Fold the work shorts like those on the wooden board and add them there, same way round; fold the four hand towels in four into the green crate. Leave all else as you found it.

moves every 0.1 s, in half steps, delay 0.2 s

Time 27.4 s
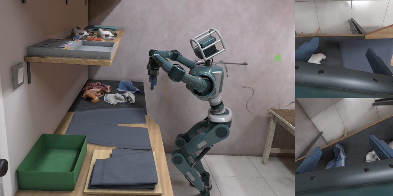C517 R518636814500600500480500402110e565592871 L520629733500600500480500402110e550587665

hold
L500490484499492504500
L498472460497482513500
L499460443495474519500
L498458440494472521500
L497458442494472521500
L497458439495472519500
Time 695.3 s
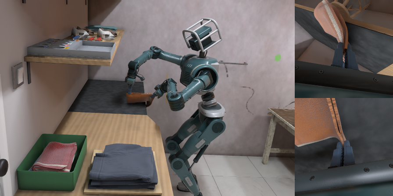C517 R476647747490599510486508401004e519578805 L518648741445565553464538415006e549622638

R498464496493508502500 L496462482467494490500
R498464493493508502500 L496464482469494491500
R498464493492508501500 L498462483469494491500
R498464493492508501500 L498462483469494491500
R499464494493508502500 L498460483471496492500
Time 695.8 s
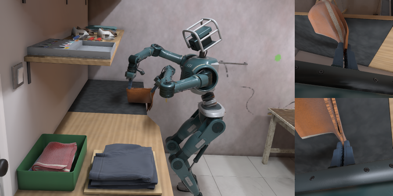C517 R476637746490599504479502402004e520574808 L518638737450582528470514406005e536606648

R506460505495518503500 L495458481478510498500
R512456517495528506500 L493456479488524503500
R513456523494532508500 L492454478492532507500
R513456523493534509500e521460532 L492454478492534507500
R514454524494534508500 L492454478492532507500
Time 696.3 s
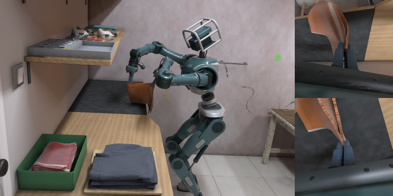C517 R477626747487599499465495406004e523568812 L517626732454588512465494407005e533595653

R514454524494534508500 L492454481492532507500
R518458522491532511500 L492458484491530511500
R521460519492528514500 L491460488490528513500
R524460518490526515500 L492460491489528514500
R524460518490528515500 L490460490489528517500
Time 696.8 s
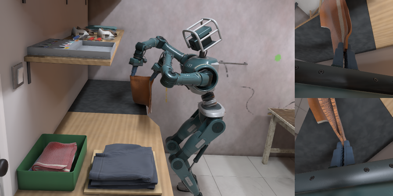C517 R481614753477597498439484422004e529558821 L514614726452586520439484422005e539590644

R524460518489528514500 L490460490490528515500
R522460517489528514500 L492460491490528515500
R524460518489528514500 L492460491489528517500
R524460518490526515500e537470521 L492460491489526517500
R525456514488526516500e540470521 L489460494486526515500
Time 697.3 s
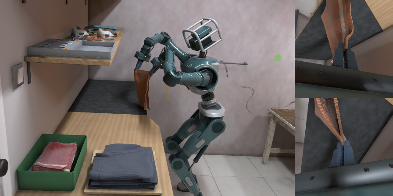C517 R488603758463593497425468442004e537551830 L512603724447581525425468443005e542587640

R527454511485526516500e538474522 L487458497485524516500
R527454511482524516500e538478522 L486458499484524518500
R527452511482524516500 L487460497482524519500
R527452511482524516500 L487460497482524519500
R527452508485524516500 L487458500481524518500
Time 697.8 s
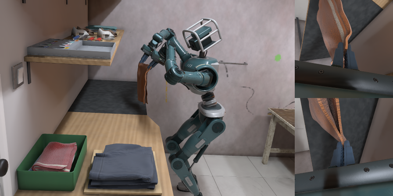C517 R495591762448585496420450467004e547544836 L509592723441576529420450467005e544584639

R525452510485524516500 L487458500482524516500
R524456511485522516500 L488462499485522516500e506484499
R515472507489514511500 L493476499491514511500e508486496
R506490502 L497492500496504505500e503494500
hold
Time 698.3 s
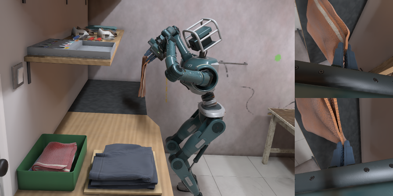C517 R502578765434575496425434493004e557539840 L506581722436570531425434494005e545580640

hold
hold
hold
hold
hold
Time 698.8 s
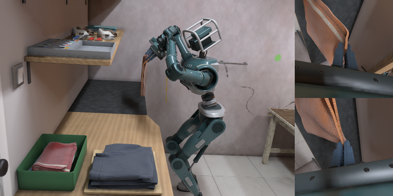C517 R503577765433574496426433496004e558538840 L505580722435570531426433496005e545579640

hold
hold
hold
hold
hold
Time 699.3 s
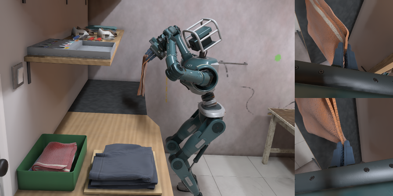C517 R503577765433574496426433496004e558538840 L505580722435570531426433496005e545579640

hold
hold
hold
B500501500
B500503500
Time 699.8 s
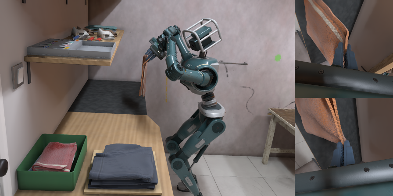C517 R503577765433574496426433496004e558538840 L505580722435570531426433496005e545579640

B501505500
B501507500
B501509500
B502510500
B502511500
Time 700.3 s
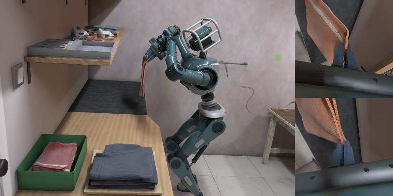C517 R503577763433574496426433496004e558538838 L505580720435570531426433496005e545579638

B502513500
B502515500
B502517500
B503518500
B503520500
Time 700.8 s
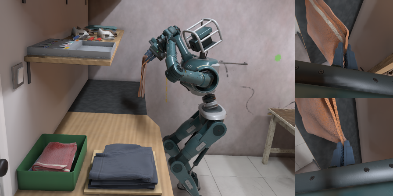C517 R502577757433574496426433496004e557538831 L505580714435570531426433496005e544579631

B503521500
B503522499
B504524499
B504526500
B504527500
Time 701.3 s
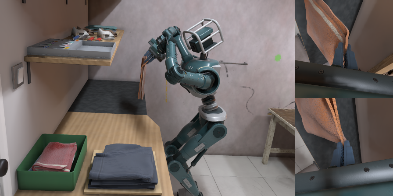C517 R501577745433574496426433496004e556538820 L504580703435570531426433496005e543579620

B504528500
L500500500 B504529500
B505530500
B505531500
B505532500
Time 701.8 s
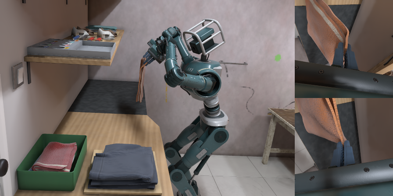C517 R500577731433574496426433496004e555538805 L502580688435570531426433496005e541579605

B505534499
B505535499
B505535500
B505536500
B506537500
